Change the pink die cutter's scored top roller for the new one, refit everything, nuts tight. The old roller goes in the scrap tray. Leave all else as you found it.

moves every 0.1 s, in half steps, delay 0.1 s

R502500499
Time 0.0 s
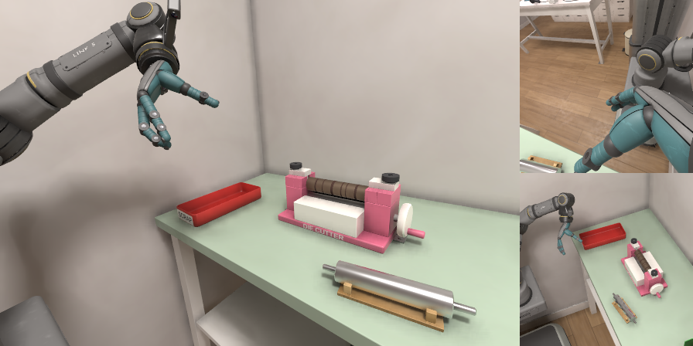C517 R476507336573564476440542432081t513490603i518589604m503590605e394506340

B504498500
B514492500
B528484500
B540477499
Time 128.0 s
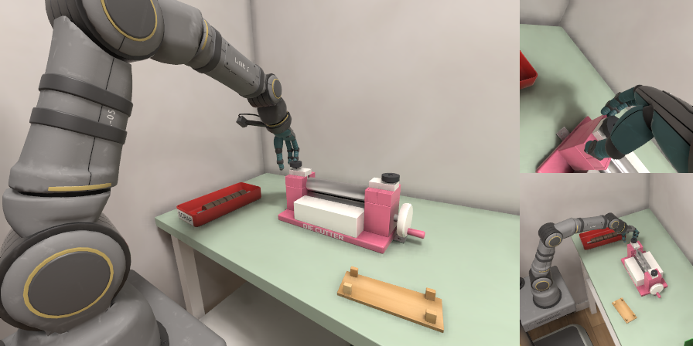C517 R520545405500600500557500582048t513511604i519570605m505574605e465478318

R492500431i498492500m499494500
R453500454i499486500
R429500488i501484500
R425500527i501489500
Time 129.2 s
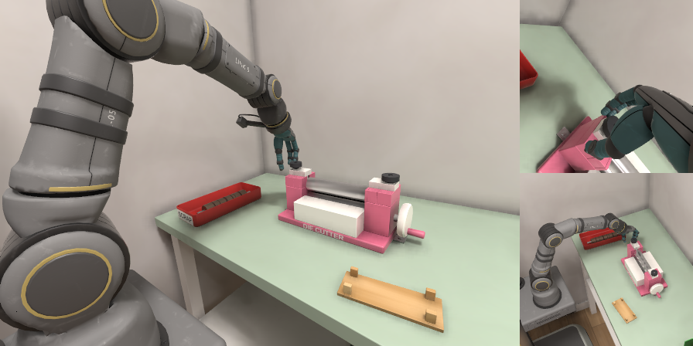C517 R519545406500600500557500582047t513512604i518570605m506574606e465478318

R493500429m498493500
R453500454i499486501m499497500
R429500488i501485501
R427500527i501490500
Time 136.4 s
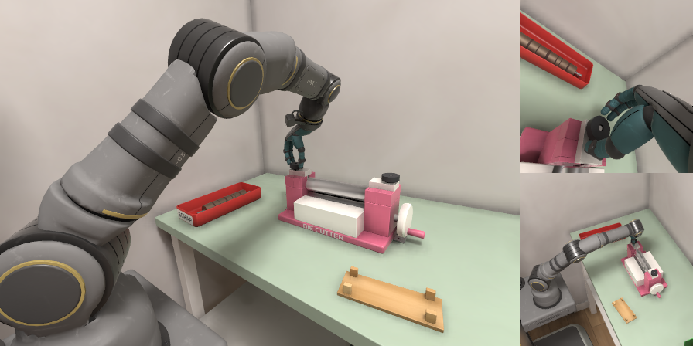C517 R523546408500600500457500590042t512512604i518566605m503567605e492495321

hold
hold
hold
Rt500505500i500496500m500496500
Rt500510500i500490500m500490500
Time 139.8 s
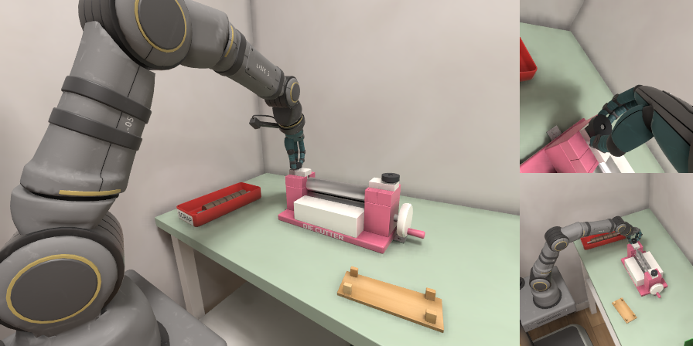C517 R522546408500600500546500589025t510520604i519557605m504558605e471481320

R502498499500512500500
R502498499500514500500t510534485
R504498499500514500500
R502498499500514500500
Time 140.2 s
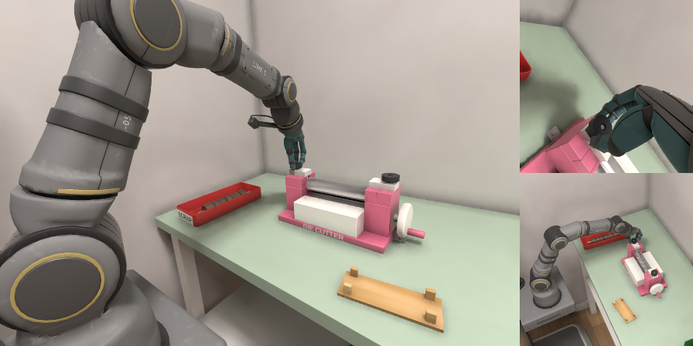C517 R522546408500600500552500585025t511520604i519557605m504558605e469480320

R504500499500514500500
R502500499500516500500
R504500499500524500500t510534485m500488496
R502498499500528500500
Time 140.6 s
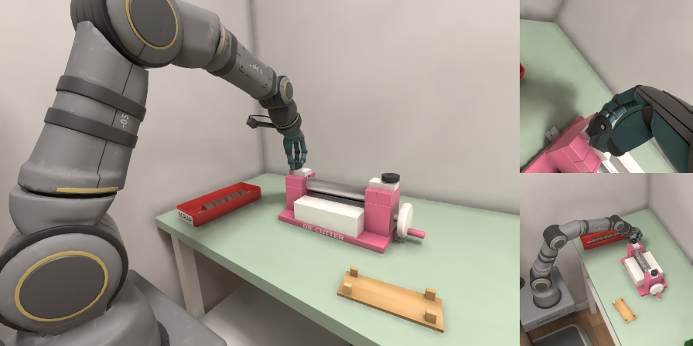C517 R522546408500600500559500581025t511520604i519557605m504558605e468480321

R502500499500494500500
hold
hold
hold
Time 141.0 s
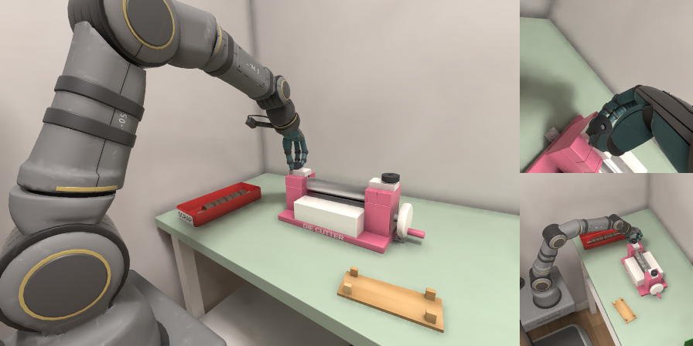C517 R522546408500600500559500581025t513520604i519557605m503558605e468480321

hold
hold
Re514502491
Re526504483
Re533506478
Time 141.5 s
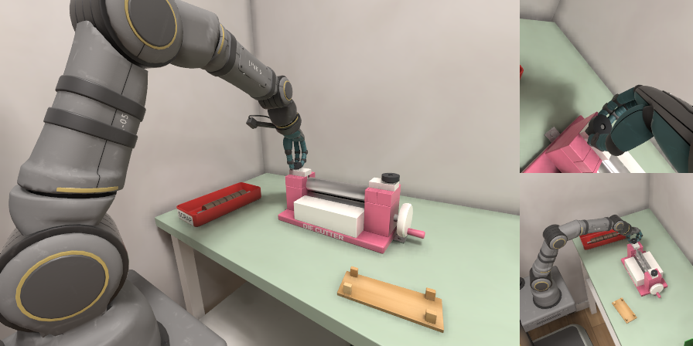C517 R522546408500600500558500582025t514520604i519557605m503558605e470480320

Re535508478
Re537510477
Re540514476
R500500500e544518475
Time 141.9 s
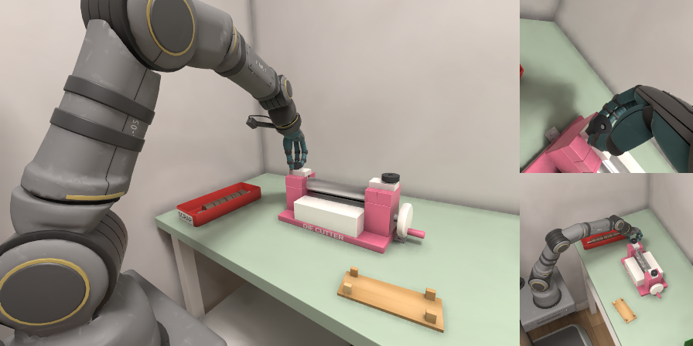C517 R522546408500600500558500582025t514520604i519558605m503558605e476482316

Re547522476
Re551526475
Rt505523492i498485495m500492497e547526478
Rt501506499i499496499m500498499
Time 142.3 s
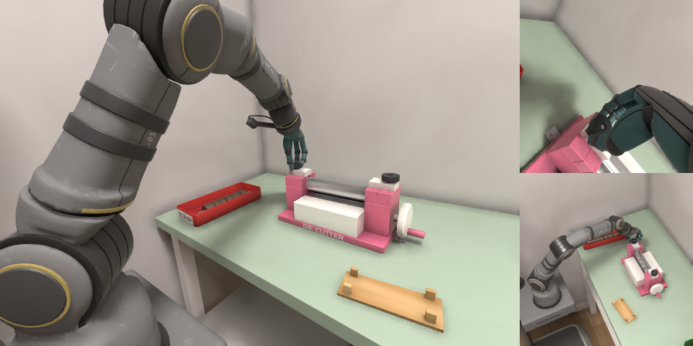C517 R522546408500600500558500582025t514520604i519558605m503558605e485486311

Rt500499500i500501500m500501500
Rt500499500i500501500m500501500
Rt501499500i500502500m500502500
Rt501498500i500502500m500502500
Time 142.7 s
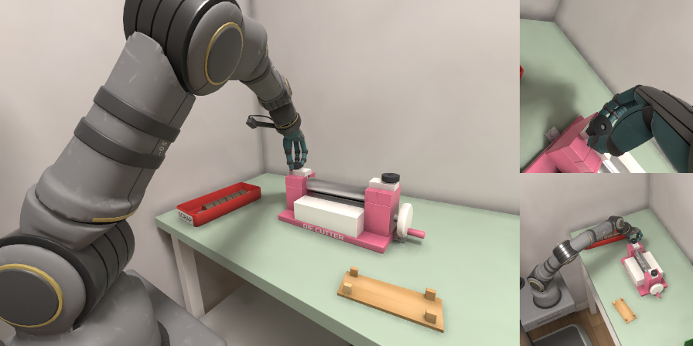C517 R522546408500600500558500581030t513518605i519560605m503560605e486487311

R502498499t501493500i500507500m500507500
R502496499t500488500i499512500m501512500
R502488499t500485500i499516500m501515500
R499472498t499484500i499517500m500517500
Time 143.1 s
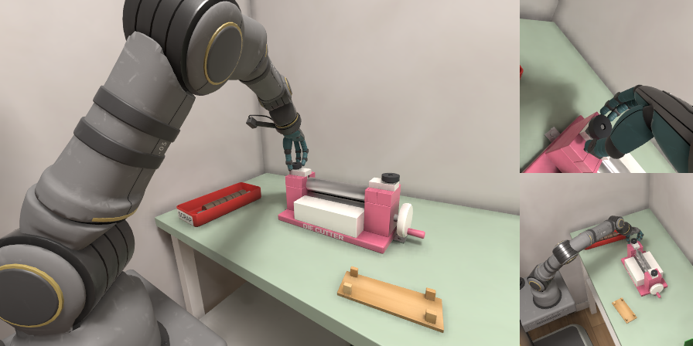C517 R522545408500600500558500581052t513507605i519572605m504572605e486487311

R496454495507502496500t500488500
R492442488528508482500m500506500
R487444481547510470500
R484454478552502461500e360436465
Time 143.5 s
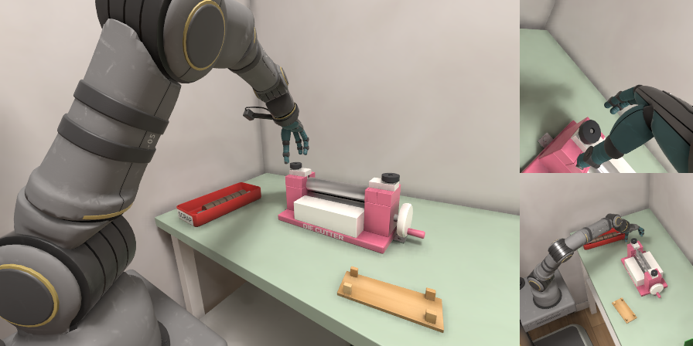C517 R522537407509599513560485578075t513495605i518583605m503583605e477481306

R484466478546492460500
R487478481537486460500
R487478479534492470500e322492568
R485468480535498480500e340510570
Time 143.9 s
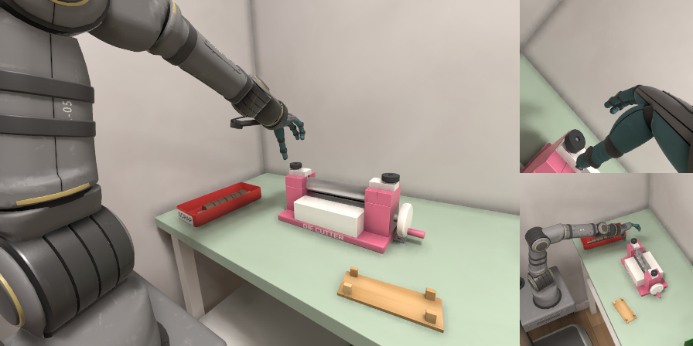C517 R520532404529588537550453573075t513495605i518583605m504583605e450474309

R489468485527500491500e395514546
Re451510523
R501492497
hold
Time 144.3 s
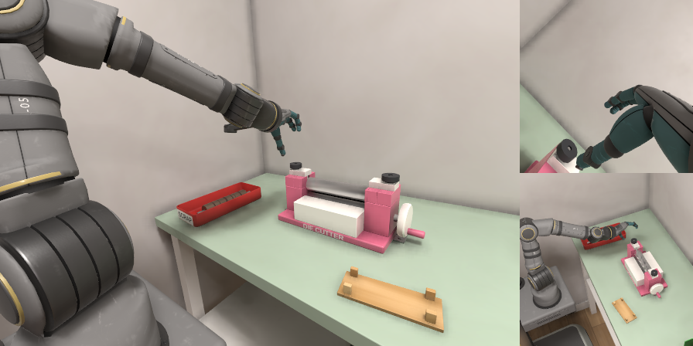C517 R518528402532582547548443567075t513495605i518583605m504583605e436476315

hold
hold
hold
hold
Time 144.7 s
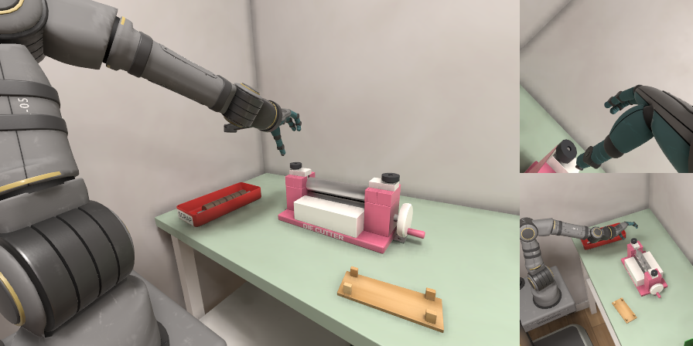C517 R518527402532582547547443567075t513495605i518583605m504583605e436476315

hold
hold
hold
hold
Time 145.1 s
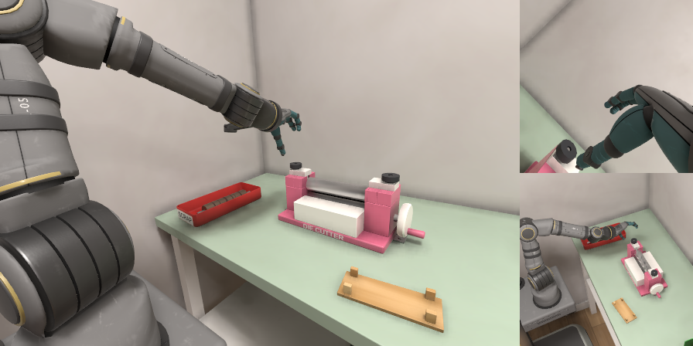C517 R518527402532582547547443567075t513495605i518583605m504583605e436476315

done
